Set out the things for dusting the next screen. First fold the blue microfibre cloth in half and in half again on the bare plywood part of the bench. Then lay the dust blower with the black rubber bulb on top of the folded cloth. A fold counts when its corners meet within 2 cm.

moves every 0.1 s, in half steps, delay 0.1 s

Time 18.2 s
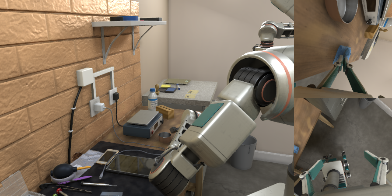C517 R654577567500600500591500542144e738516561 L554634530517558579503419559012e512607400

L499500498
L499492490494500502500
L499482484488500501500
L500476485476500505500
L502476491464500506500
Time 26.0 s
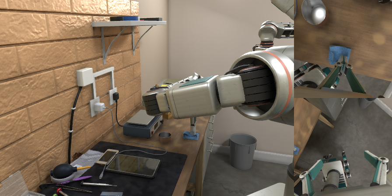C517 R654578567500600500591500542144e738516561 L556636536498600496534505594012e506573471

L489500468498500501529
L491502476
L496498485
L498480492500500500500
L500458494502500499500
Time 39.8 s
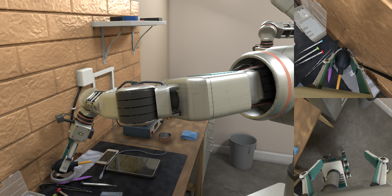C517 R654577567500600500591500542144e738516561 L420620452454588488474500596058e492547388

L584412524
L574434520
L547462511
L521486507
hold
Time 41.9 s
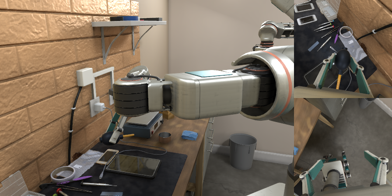C517 R654578567500600500591500542144e738516561 L463608475454586478458501591058e487545408

L613498574495484506500e495448626
L613498574497482503500e503446634
L613498574497482503500e515442639
L612500572497482503500e526446642
L613498574497482503500e536452641
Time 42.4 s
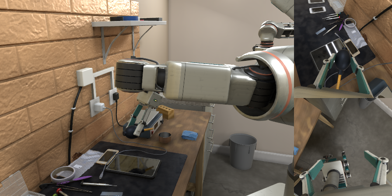C517 R654578567500600500591500542144e738516561 L487608490454583470447501585058e488533437

L614500571497482503500e544470637
L615500573499484504500e553476633
L613500576499484504500e560486628
L615500575499484504500e567496624
L615502575497482503500
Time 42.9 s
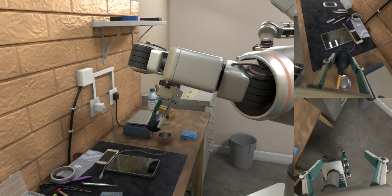C517 R654577567500600500591500542144e738516561 L509607505454581463438501578058e497528461

L613504574497482503500
L613510574497482503500e590504609
L610518572499484504500e594514604
L605540568499488504500
L594562560501492502500
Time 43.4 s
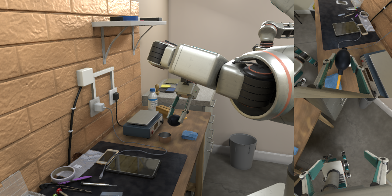C517 R654578567500600500591500542144e738516561 L536609522457578454427501568058e519531490

L576582549
L557590538
L536582523
L518566512
L506542505
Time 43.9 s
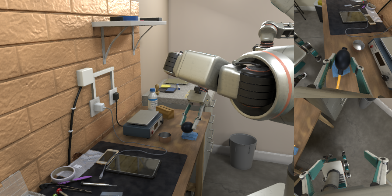C517 R654578567500600500591500542144e738516561 L550626531458577452425500566058e530545499

hold
hold
hold
hold
L499500498500500500522
hold
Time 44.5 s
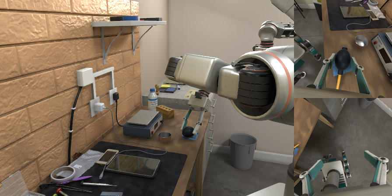C517 R654577567500600500591500542144e738516561 L550630531458578453425500567058e531547499

hold
hold
hold
hold
L500490500
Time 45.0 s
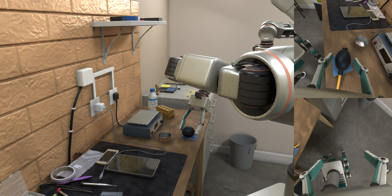C517 R654578567500600500591500542144e738516561 L550630531458578453425500567080e530547499

L500466500
L500438500
L500410500
L500394500
L500390500
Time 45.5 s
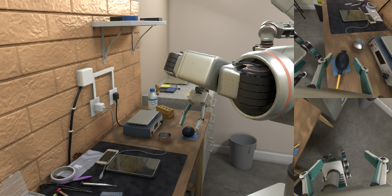C517 R654577567500600500591500542144e738516561 L550619531458578454426500567080e529537498

L500400500
L500418500
L500444500
L500470500
L500488500
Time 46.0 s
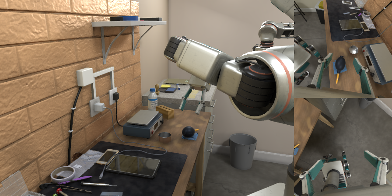C517 R654578567500600500591500542144e738516561 L550601531458578454426500567080e530524496

hold
hold
hold
hold
hold
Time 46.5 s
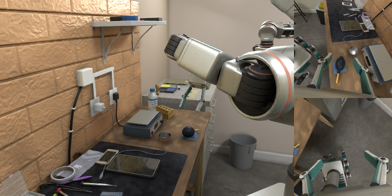C517 R654577567500600500591500542144e738516561 L550600531458578453425500567080e530524496

hold
hold
hold
hold
